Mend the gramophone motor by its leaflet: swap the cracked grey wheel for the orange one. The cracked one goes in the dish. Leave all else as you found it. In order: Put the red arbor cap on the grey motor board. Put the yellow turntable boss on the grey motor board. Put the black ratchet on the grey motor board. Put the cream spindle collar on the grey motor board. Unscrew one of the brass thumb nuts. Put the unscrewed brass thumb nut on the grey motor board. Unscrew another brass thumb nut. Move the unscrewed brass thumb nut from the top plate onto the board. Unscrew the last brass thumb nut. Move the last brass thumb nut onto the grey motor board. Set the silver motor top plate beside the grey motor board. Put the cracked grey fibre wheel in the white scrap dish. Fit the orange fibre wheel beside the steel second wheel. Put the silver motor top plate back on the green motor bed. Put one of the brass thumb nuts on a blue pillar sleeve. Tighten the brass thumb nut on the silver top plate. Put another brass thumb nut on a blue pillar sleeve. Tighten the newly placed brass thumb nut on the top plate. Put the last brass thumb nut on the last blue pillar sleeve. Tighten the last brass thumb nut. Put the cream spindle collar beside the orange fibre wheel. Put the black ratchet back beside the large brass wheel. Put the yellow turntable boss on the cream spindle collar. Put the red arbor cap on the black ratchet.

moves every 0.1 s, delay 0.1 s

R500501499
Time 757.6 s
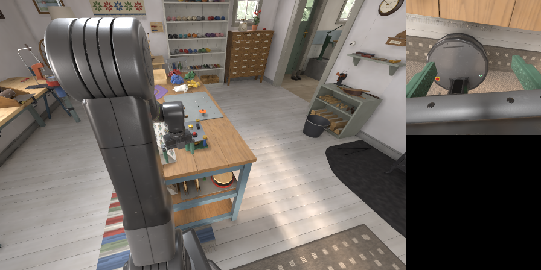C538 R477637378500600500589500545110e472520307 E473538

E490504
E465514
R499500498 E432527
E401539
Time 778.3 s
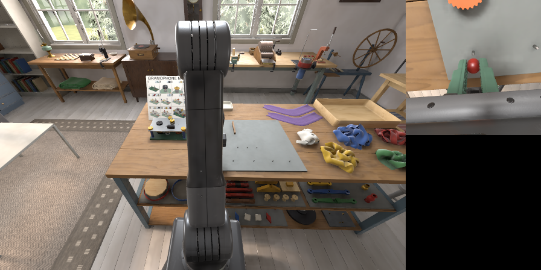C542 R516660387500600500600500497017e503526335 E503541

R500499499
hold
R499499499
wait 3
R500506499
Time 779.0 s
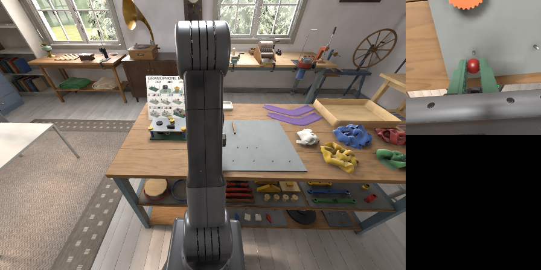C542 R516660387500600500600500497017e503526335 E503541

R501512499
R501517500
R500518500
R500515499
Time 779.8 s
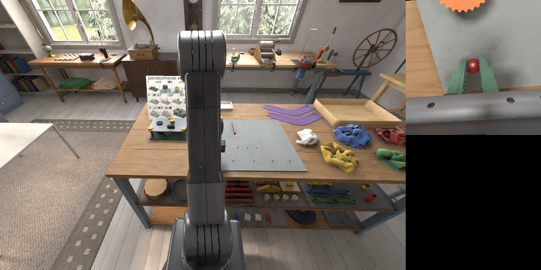C542 R516671387500600500600500497017e502531344 E503541

hold
hold
R500500499500501500515
hold
R500500499500500500500
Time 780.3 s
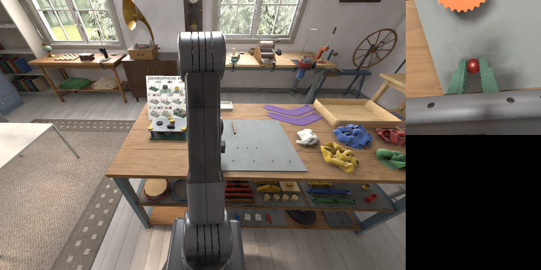C542 R516671387500600500600500497017e502531344 E503541

hold
hold
hold
R500498500
R500492500
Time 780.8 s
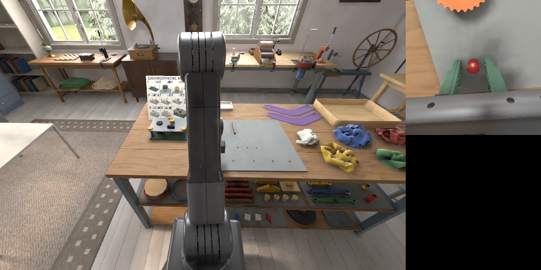C542 R516671387500600500600500497032e502531344 E503541

R500485500
R498473500
R495463504
R488459511
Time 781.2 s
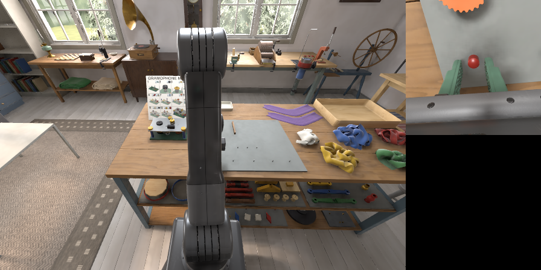C542 R516663387500600500600500497032e502526336 E503541

R481460519
R474466526
R470472531
R467479534
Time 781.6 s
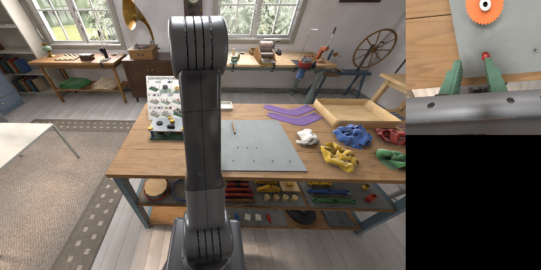C542 R507647397500600500600500497032e499524331 E503541

R465484535500500500513
R464488536
R464490537
R464492537
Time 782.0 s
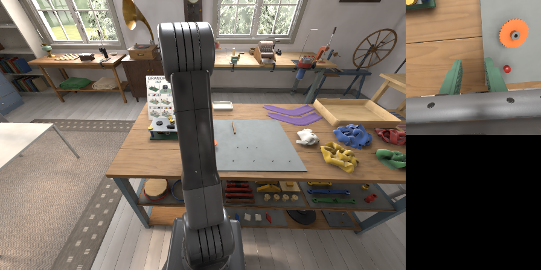C542 R492640412501600500600499497032e492528338 E503541

R464494536
R464496536
R464497537
R464498537
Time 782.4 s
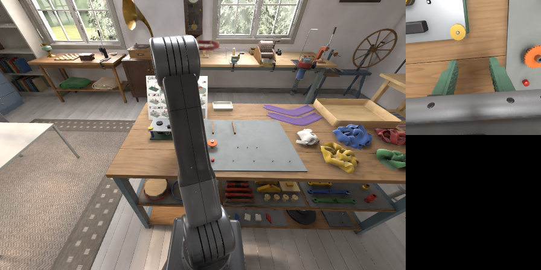C542 R476638428501600499600499497045e484537349 E503541

R465499536
R467499535
R469499532
R477499523
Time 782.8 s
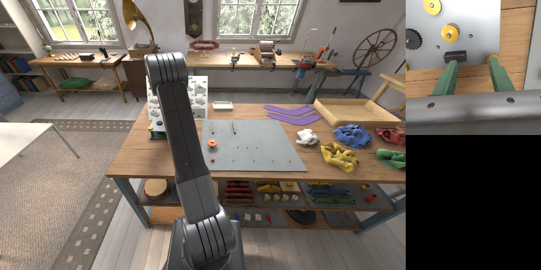C542 R461638444501600499600499497045e476549360 E503541

R486499514
R494499506
hold
hold
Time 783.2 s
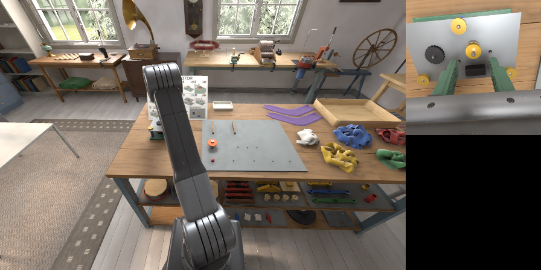C542 R456638450501600500600499497045e474553362 E503541

hold
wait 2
R502499499
hold
hold
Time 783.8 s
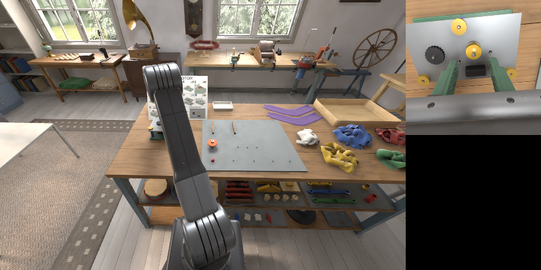C542 R456638450500600500600500497045e474553362 E503541

hold
R501506499
R501515499
R501525499
R501529499
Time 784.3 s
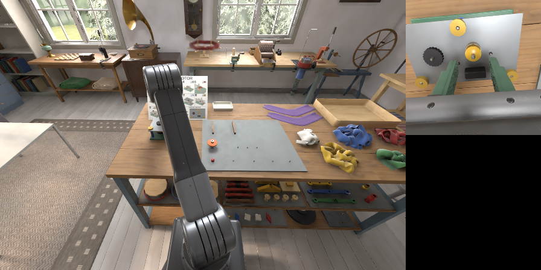C542 R456643450500600500600500497045e474555364 E503541

R501525498
R501516499
R501507499
hold
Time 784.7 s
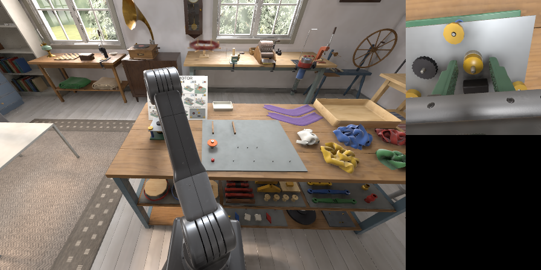C542 R456652449500600500600500497045e473557366 E503541

hold
R500499499500500501460
R500499499500500501460
R501499499500500500460
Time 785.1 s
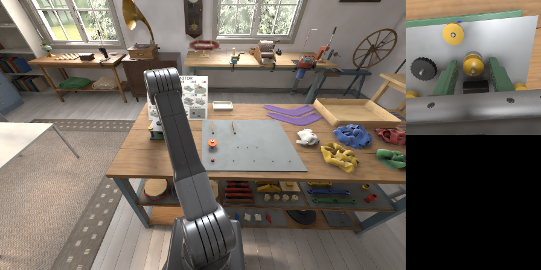C542 R456653449500600500600500497045e473557366 E503541

hold
R501499499500500500461
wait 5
R501495499
R501490499
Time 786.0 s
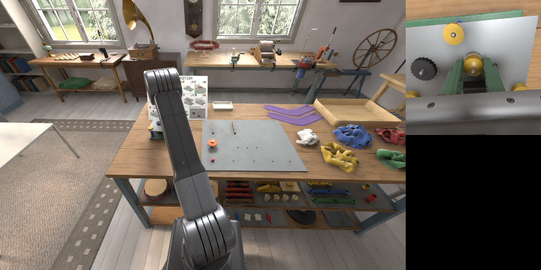C542 R456653449500600500600500497028e473557366 E503541

R501486499
R502486498
R506486495
R514484490
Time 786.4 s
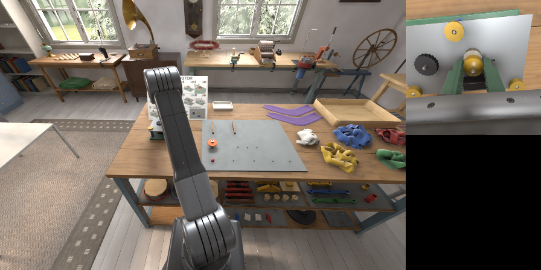C542 R457648449500600500600500497028e474555364 E503541

R527486480
R539488473
R545491468
R546494467
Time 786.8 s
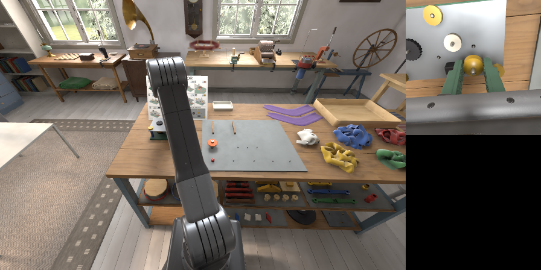C542 R469643440500600500600500497028e482543356 E503541

R546496466
R547498466
R546498466
R546499467
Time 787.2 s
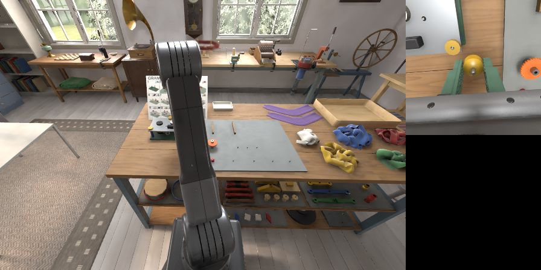C542 R489642426500600500600500497028e492533346 E503541

R546499467
R546499466
R546499466
R546500467
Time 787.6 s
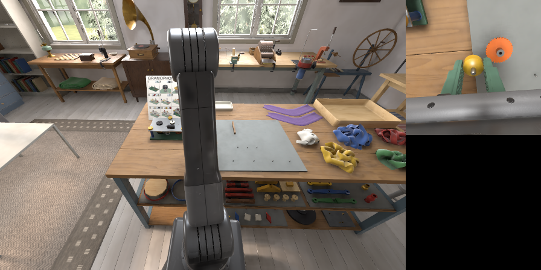C542 R508641412499600500600501497028e501527337 E503541

R546502467
R545504467
R544508467
R543512467
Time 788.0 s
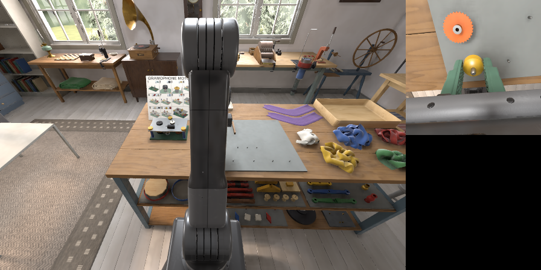C542 R527643398499600500600501497028e509524331 E503541

R539520471
R533526476
R520525485
R508519493
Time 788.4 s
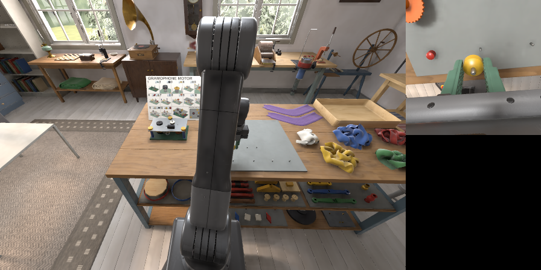C542 R543652387499600500600501497028e515525333 E503541

R501510498
hold
hold
hold
